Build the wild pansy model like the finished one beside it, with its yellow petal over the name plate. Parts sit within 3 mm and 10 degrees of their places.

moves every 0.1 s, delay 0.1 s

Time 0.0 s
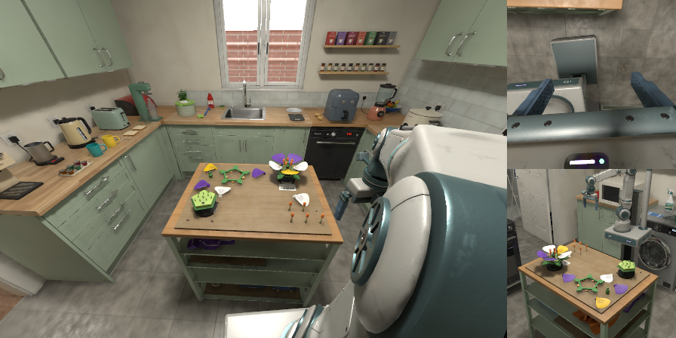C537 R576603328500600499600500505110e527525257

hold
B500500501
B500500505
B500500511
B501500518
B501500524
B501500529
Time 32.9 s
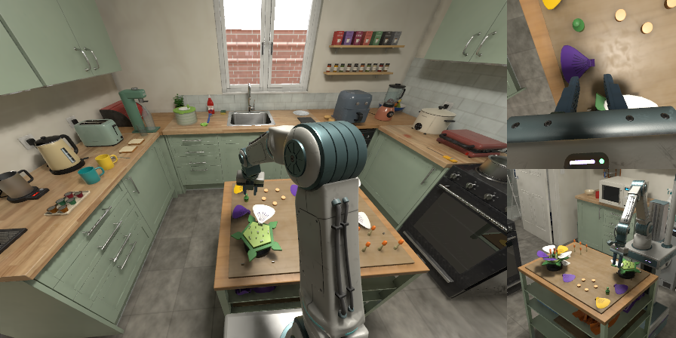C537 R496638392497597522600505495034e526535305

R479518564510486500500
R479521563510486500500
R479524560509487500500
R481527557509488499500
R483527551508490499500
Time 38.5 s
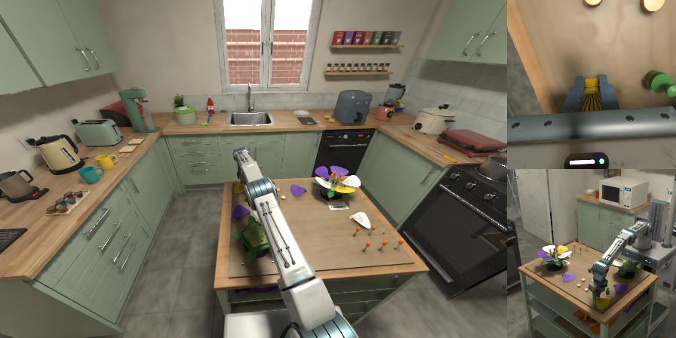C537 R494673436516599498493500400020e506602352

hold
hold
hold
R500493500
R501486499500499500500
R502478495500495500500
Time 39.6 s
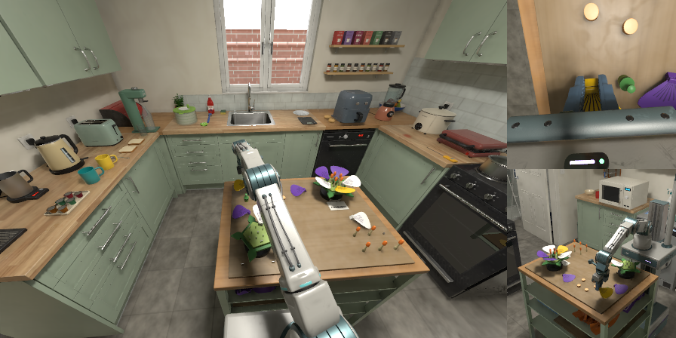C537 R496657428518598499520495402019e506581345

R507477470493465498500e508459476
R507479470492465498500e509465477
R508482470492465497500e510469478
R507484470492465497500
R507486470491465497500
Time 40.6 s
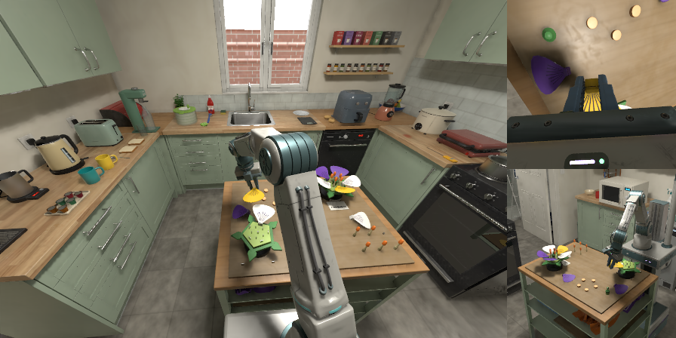C537 R503638396527596500596473499019e517546321

R507494470489466497500
R508495468489466497500
R508497467489466497500
R508499466488466497500
R508502465488466497500
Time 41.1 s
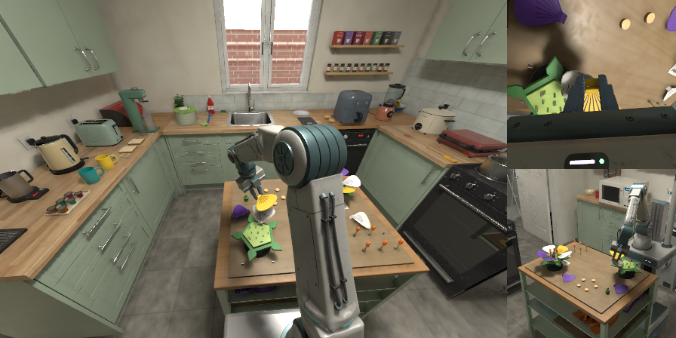C537 R507635379532595500575475562019e522538309

R508505463488466497500
R509509461488467496500
R509514461487468496500
R508520464489472497500
R506524470491478498500
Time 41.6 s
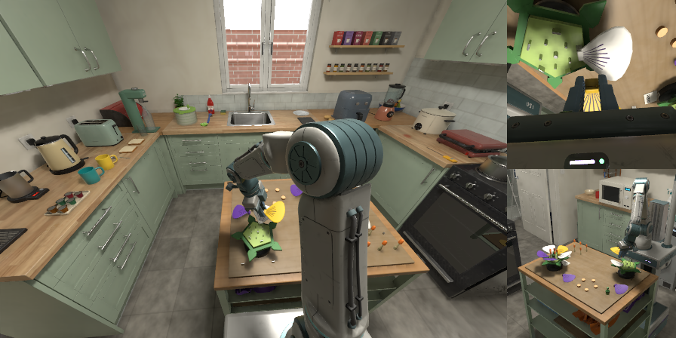C537 R511639359537593501522491597019e526532298

R504521481494487499500
R502516491497494500500
R501509498499498500500
hold
hold
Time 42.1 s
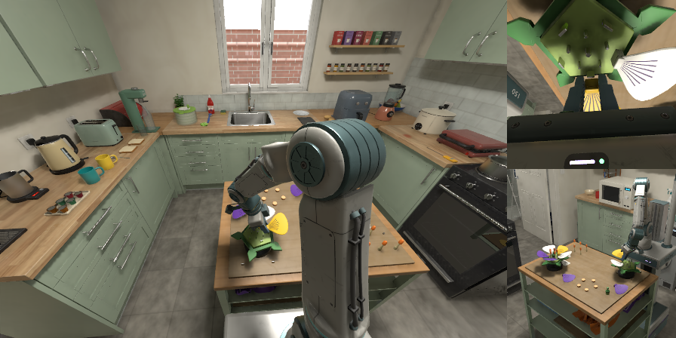C537 R513648349539592501498500600019e526532297

hold
R501502499500501500497
R502504499499501499500
R502505499
R501505500
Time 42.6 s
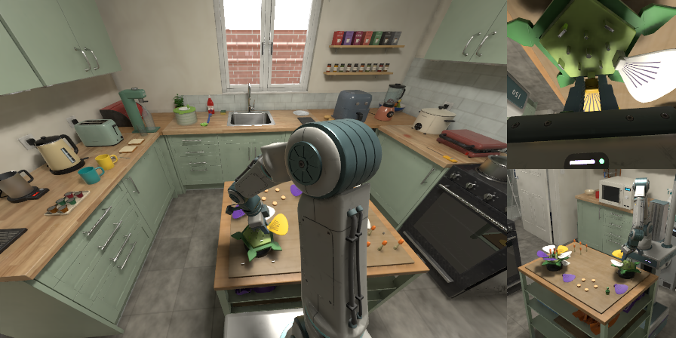C537 R514649349539592499499501600018e525532298

R500504500
R500504500
R500504500
R500505500
hold
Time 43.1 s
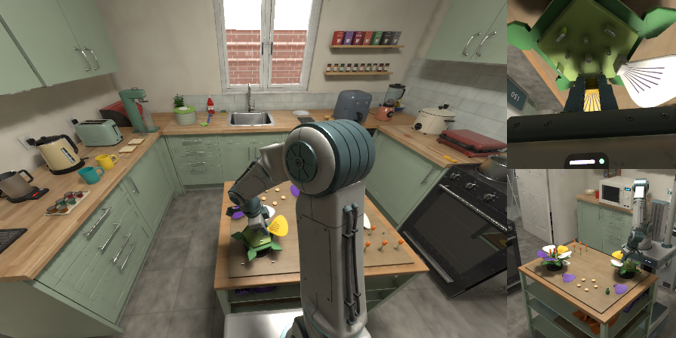C537 R514652349540592499500501600018e525533300

hold
hold
R500504500500500500495
R500506500
R500505500
R500503500500500500510
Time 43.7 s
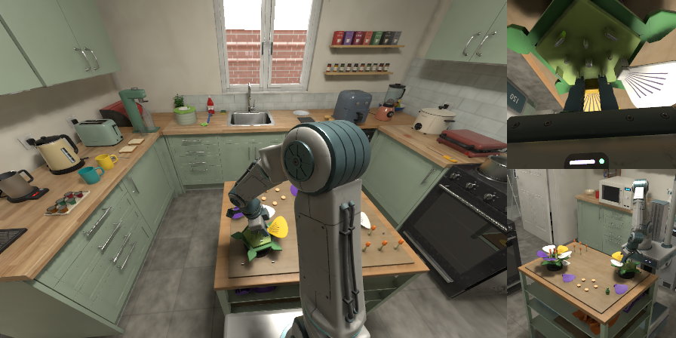C537 R514654349540592499500501600019e524534302

R500502500500500500508
hold
hold
R498500500
R495493500
R494483502
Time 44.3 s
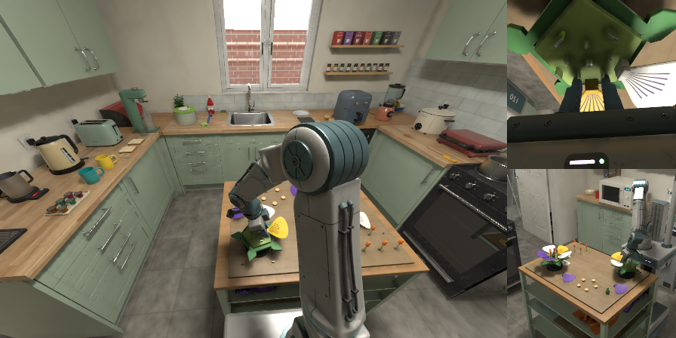C537 R514654349540592499500501600027e524534302

R501471511
R512465523500499500500
R525469537
R532478547500499499507
R535489552
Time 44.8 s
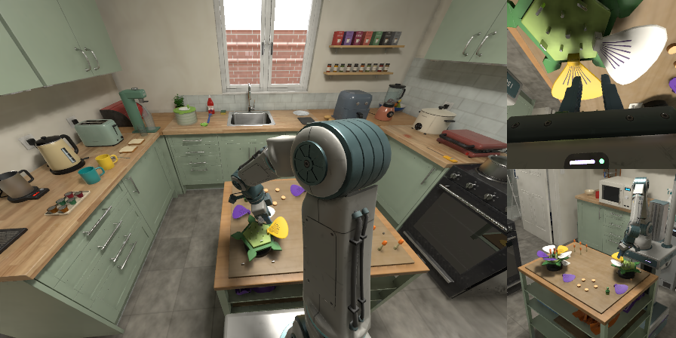C537 R518640359540592500499501600027e528532298

R536497553501499499500
R537504553
R537509553501499499500e514521537
R536514553
R535517553501499499500
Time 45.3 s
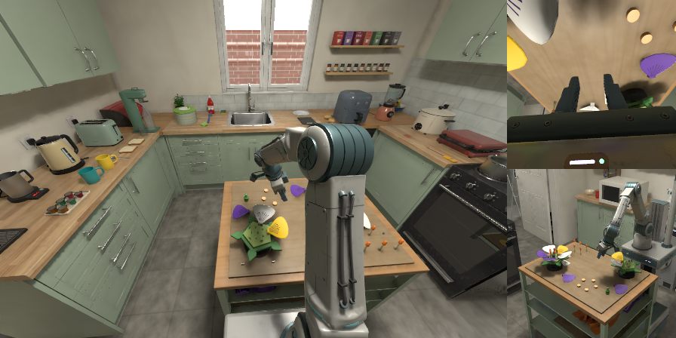C537 R538639386541591500497501600034e534539314

R535519552501498499500
R534521551
R534524550501499499500
R532527549
R527526543501499499500
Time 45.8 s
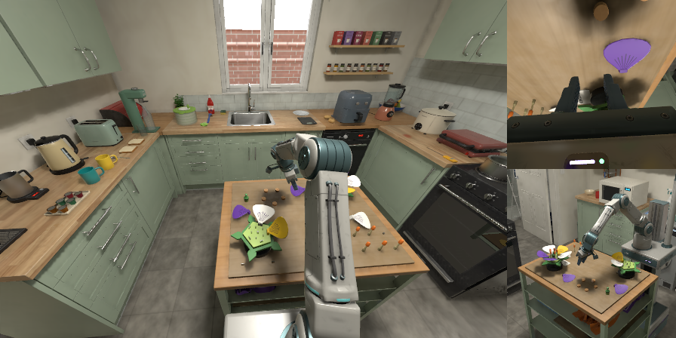C537 R557649414542591501496501600034e541557334

R522523535501499499500
R515518524
R509513515
R504506507
hold
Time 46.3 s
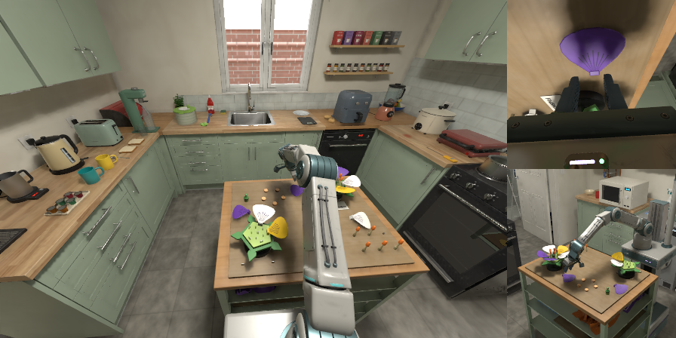C537 R568660430543590502495500600034e545576346

hold
hold
hold
R507506501
R515513501500500499497
R522521502499501499500
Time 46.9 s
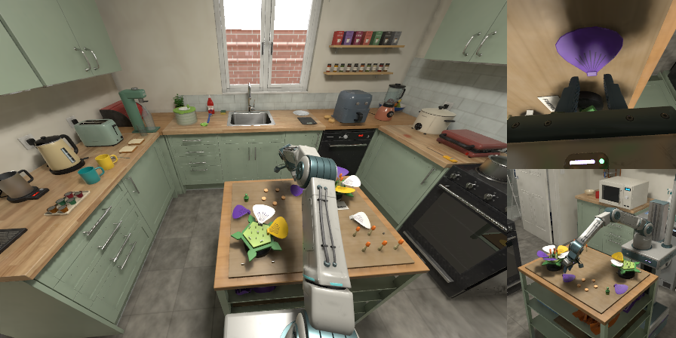C537 R569662431543590502494500600034e546577347

R522524502499501499497
R516522501
R510515500500500500500
R505507500
hold
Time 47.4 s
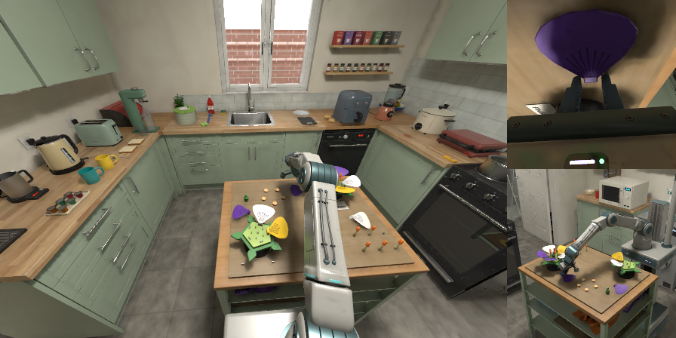C537 R578672431544590501496501600028e549584350

hold
R499500499500500500497
hold
R500500500500500500497
hold
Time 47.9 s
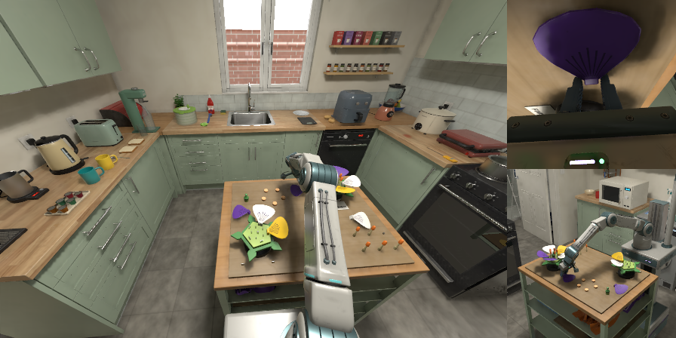C537 R579673431544590501496501600025e549584350

R500500500500500500497
hold
R500500500500500500497
hold
hold
hold
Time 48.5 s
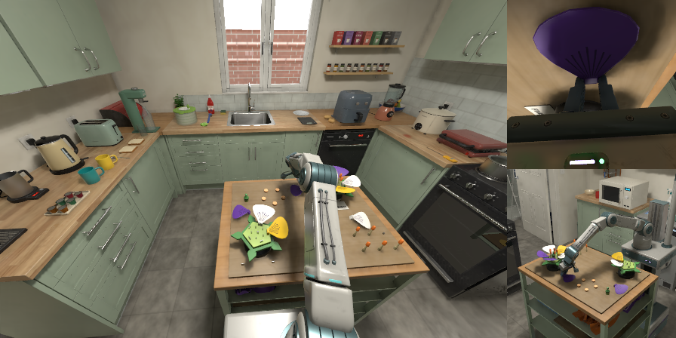C537 R579673431544590501496501600018e549584350

R499494499
R497486496
R490476489499498502500
R483469482498497503500
R475464473497496504500
R468464466497494506500
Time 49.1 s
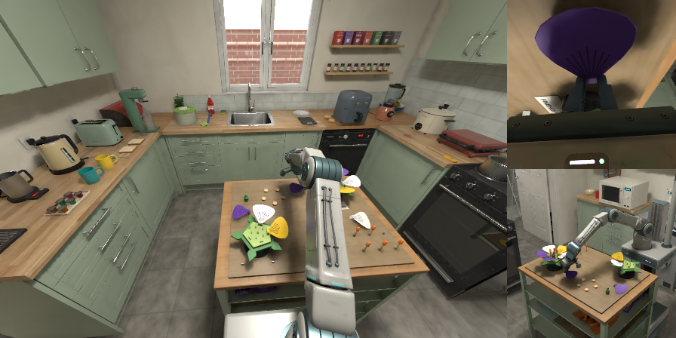C537 R575664427542591501493502600018e549575346

R465466461496493507500
R462469458495493508500
R460473456495492509500e501463465
R459476455496491509500e502466464
R458479454496490510500e499470464
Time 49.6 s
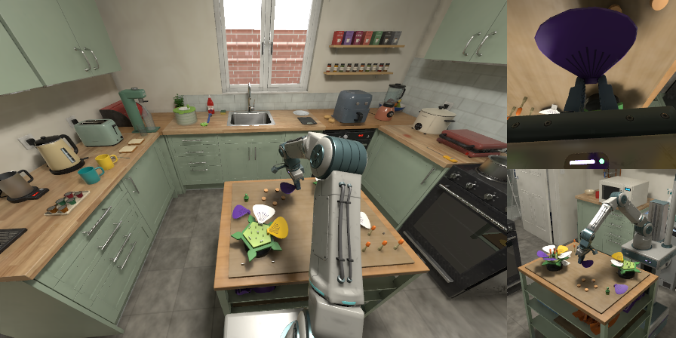C537 R556647406530595499480507598018e547552328

R457482454495490510500e497473465
R456486454496490510500
R456488453496490510500
R456492452496490510500
R455495452497490510500
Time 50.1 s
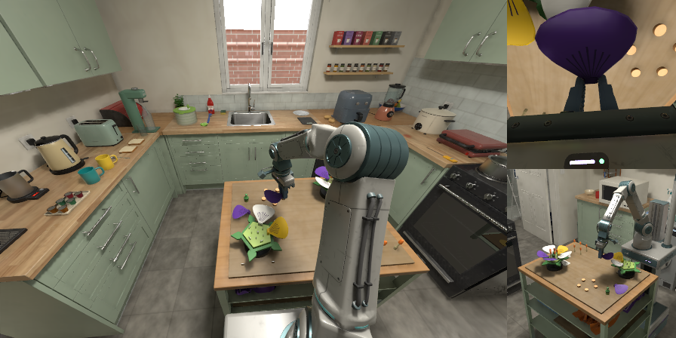C537 R532637382513599497461508592018e545537309

R456500452498491510500
R456504452498491509500
R457510454498492508500
R460516458499494507500
R467520465499495506500
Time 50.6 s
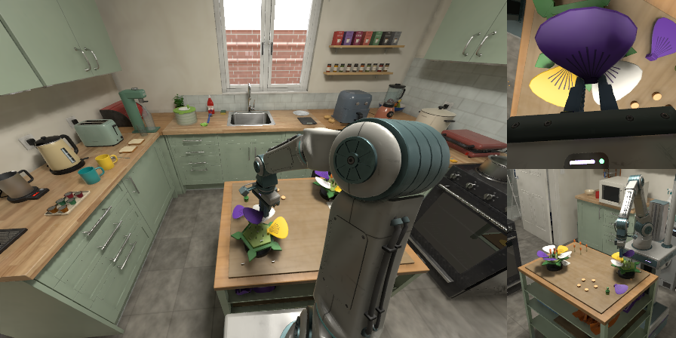C537 R509638357498600495445503583018e539530293

R475521473499496504500
R485519484499498503500
R493515493
R498508498
R500502500
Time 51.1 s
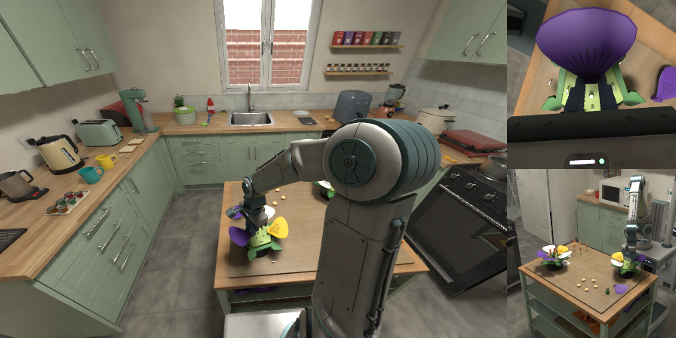C537 R497648344492599494440500580018e537530294

hold
hold
R502502499500500500497
R503504499499500499500
R502505499
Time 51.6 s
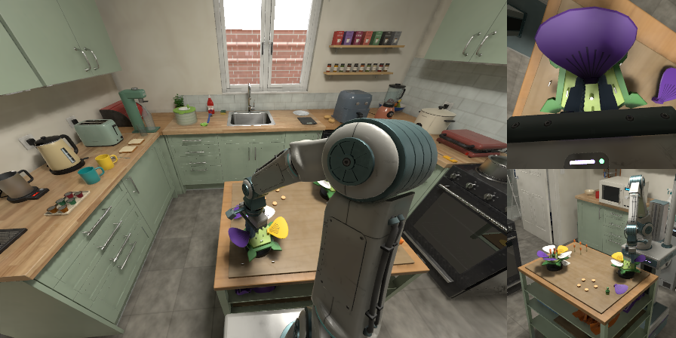C537 R497649344492599494440500580018e538530294

R500505500
R500504500
R500504500
R500505500
R500506500
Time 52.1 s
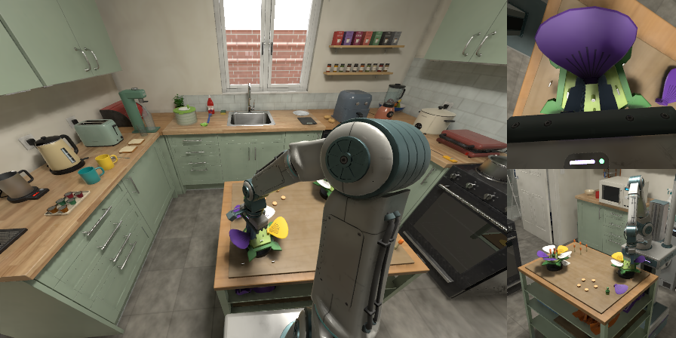C537 R498651344492599493441501580018e538531297

hold
hold
hold
R500503500500500500505
R500506499
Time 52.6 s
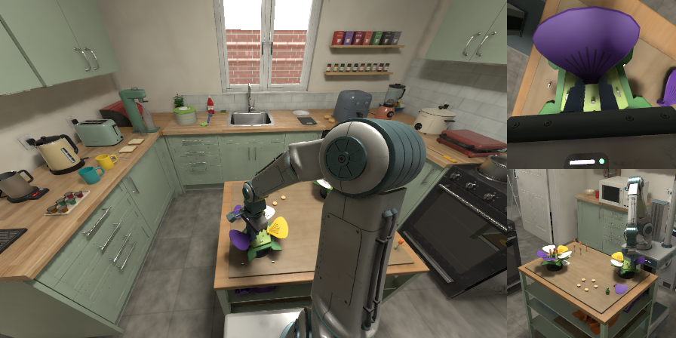C537 R498653344492599493440501580018e538531298

R500506499
R500503500500500501510
R500503500500500500508
hold
R500500500
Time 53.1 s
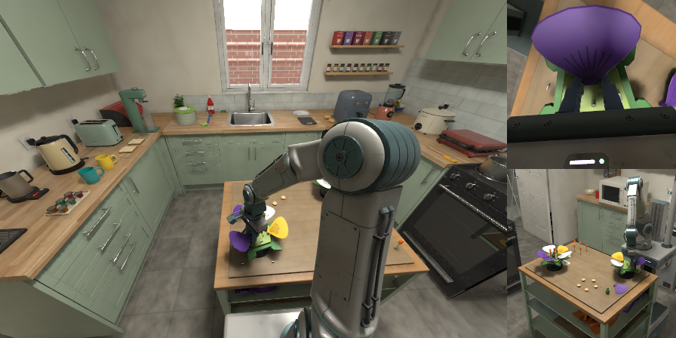C537 R498655344492599493440501580026e538532299

R500498500
R501491501
R501482503500501500500
R498472512499504498500
R494466525499508494500
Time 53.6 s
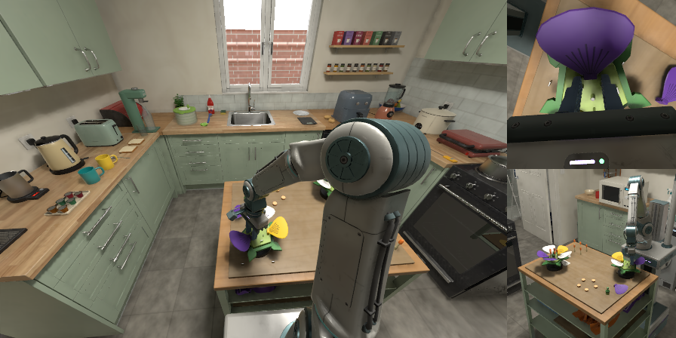C537 R498650345493599493442502581027e538531296

R490472540498514490500
R488483552498518487507
R487498559499521485500
R487511559501523484500
R487523554502522483500
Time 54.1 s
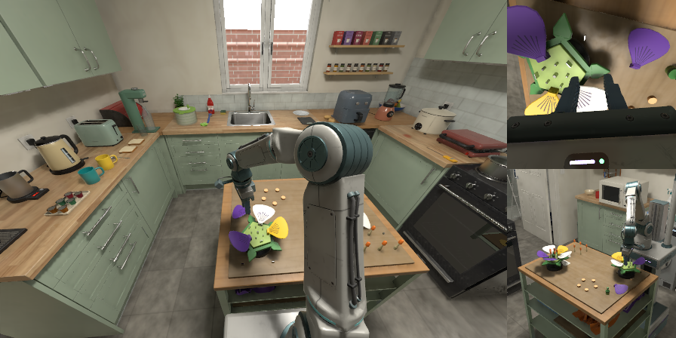C537 R492640370512599489470514595034e532538310

R489532548503520484500
R491536538503516487500
R494535528503512491500
R497527517502507495500
R499519510501504497500
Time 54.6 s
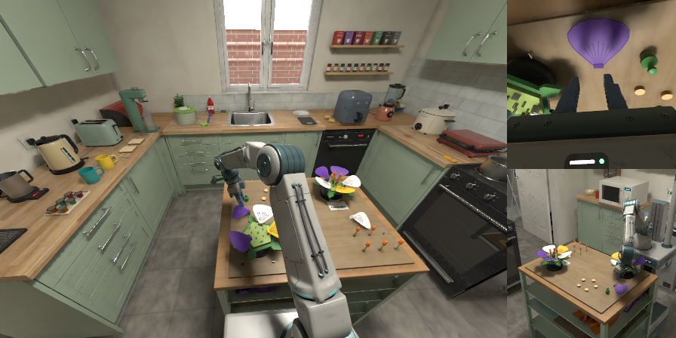C537 R488657391531594486504513599034e516559334

R500509504
hold
R500500499
hold
R500500500500500500540
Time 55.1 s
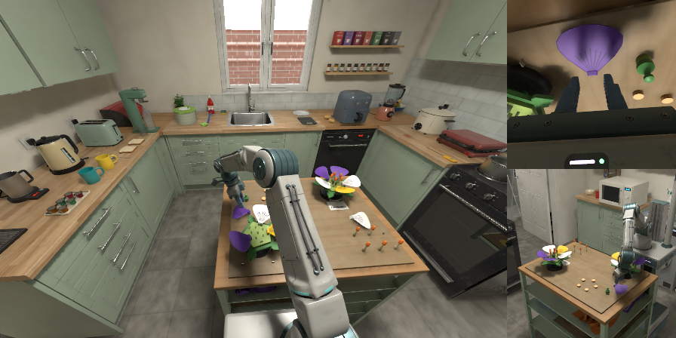C537 R488660393533593486506513599034e513564337

R500500500500500500540
R500500500500500500540
hold
hold
hold
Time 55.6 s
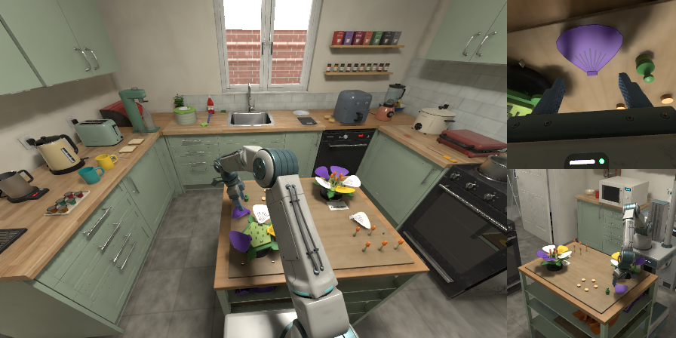C537 R488660393533593486506513599075e513564337

hold
hold
R500500500500500500460
R500500500500500500460
R500500500500500500467
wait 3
R507506499
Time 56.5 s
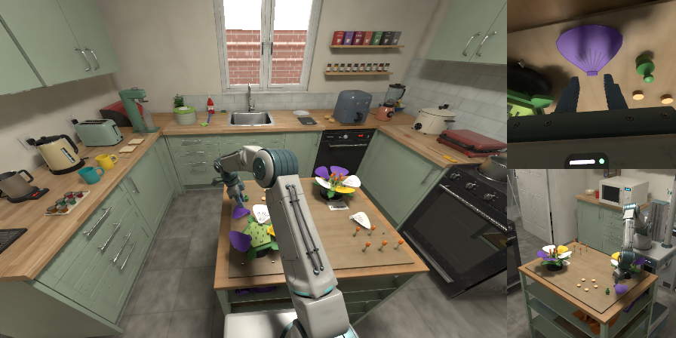C537 R488660393533593486506513599034e513564337

R514513498501500499497
R518520497
R518524496500500499497
R515522497
R509516498
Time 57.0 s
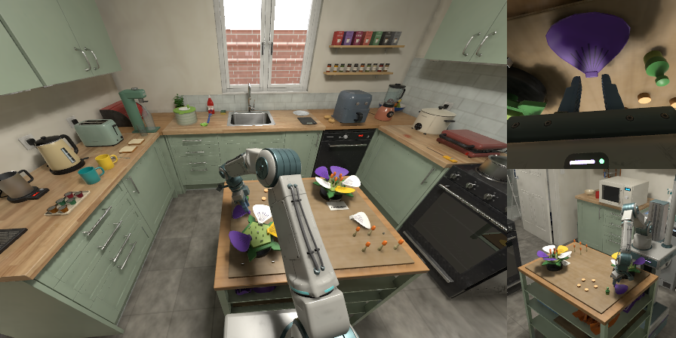C537 R494668391534593486506512599028e515565338

R503508499
hold
R500500500
R500500500500500500497
hold
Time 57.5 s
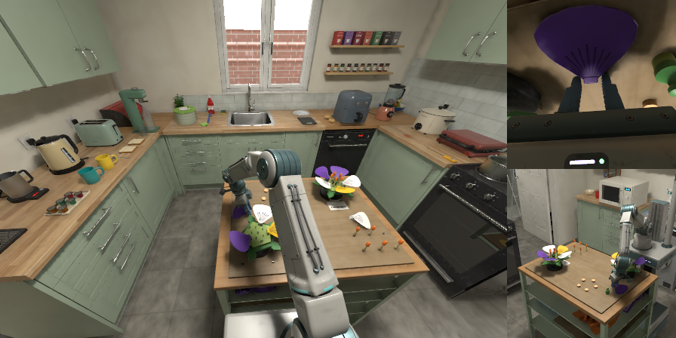C537 R497673391534593486506512599028e516566339

R500500500500500500497
hold
R500500500500500500497
hold
R500500500500500500497
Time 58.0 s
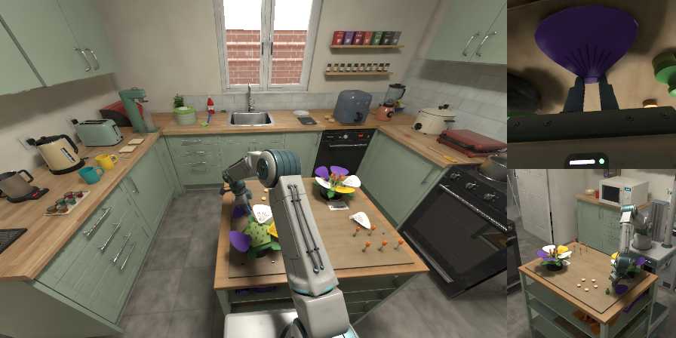C537 R497673391534593486507512599019e516566339

hold
hold
hold
R500493500
R500485500501501501500
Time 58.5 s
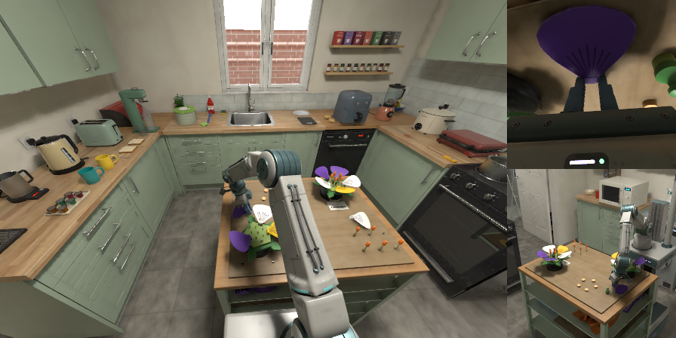C537 R497673391534593486507512599018e516566339

R500475499503503503500
R500466498504505505500
R499455496506509508500
R498447492509512510500
R499446483510515513500
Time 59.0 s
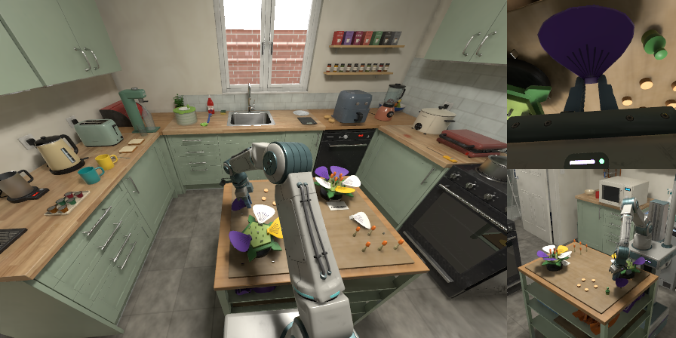C537 R496658390526596490514507599018e520555331

R499451474510517515500
R501467462509518516500
R502484452508517517500
R503503449507515516500
R503517453505513514500
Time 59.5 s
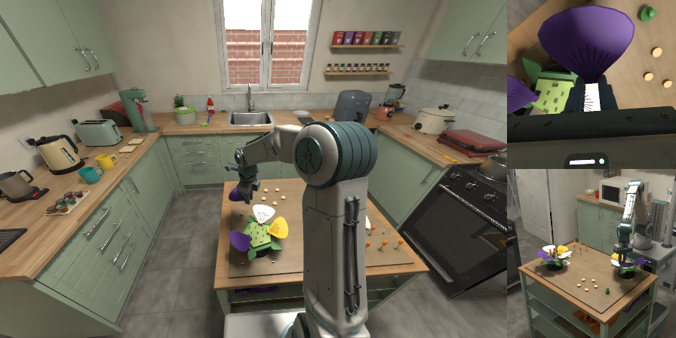C537 R496637374498600505543497590018e531534303

R503523462502510510500
R502522471501507507500
R501518483
R501514492500501502500
R500508498
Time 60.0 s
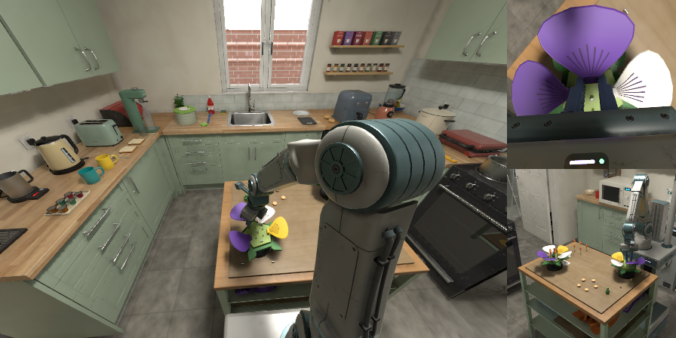C537 R497647355483598512558500582018e533529290

R500503499500500500500
hold
hold
R501502500499500500497
R502505500
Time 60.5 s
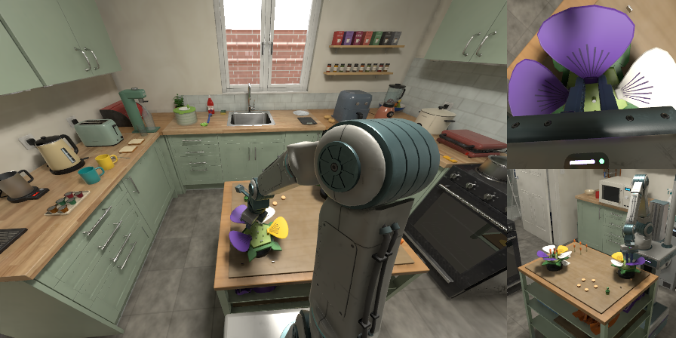C537 R497649354483598512558500582018e533529291

R501506500
R501505500
R500504500
R500505500
R500507500
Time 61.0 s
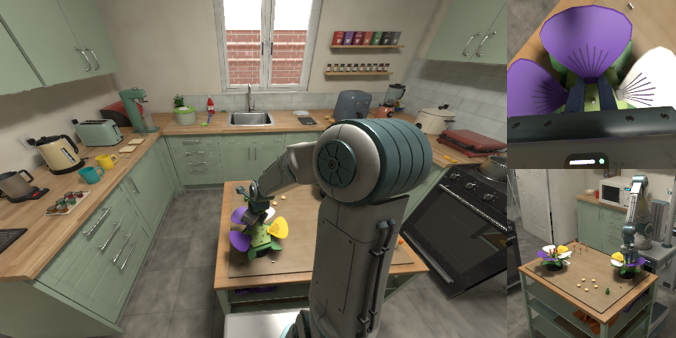C537 R497651355482598512558500582017e533530293

R500506500
R500504500
hold
hold
R500502500
